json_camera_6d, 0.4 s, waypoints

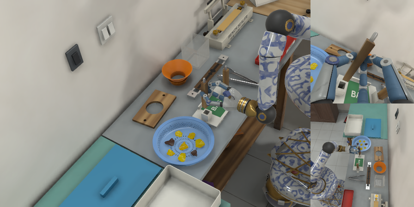R 204 -52 1632, -80 -36 48, 59 -64 50, 13, tips 0 -23 146, 7 8 143, -6 8 143. Base. Camera 1330, -12 -69 -72
{"arm": {"position": [0.204, -0.052, 1.632], "rotation": [-0.129, -0.684, -0.718, 0.588, -0.635, 0.500], "gripper": 0.013, "thumb": [0.000, -0.023, 0.146], "index": [0.007, 0.008, 0.143], "middle": [-0.006, 0.008, 0.143]}, "base": [0.000, 0.000, 0.000]}

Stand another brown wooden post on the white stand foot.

{"arm": {"position": [0.206, -0.040, 1.644], "rotation": [-0.130, -0.685, -0.717, 0.587, -0.636, 0.501], "gripper": 0.000, "thumb": [0.000, -0.010, 0.141], "index": [0.001, 0.001, 0.138], "middle": [0.001, 0.000, 0.137]}, "base": [0.000, 0.000, 0.000]}
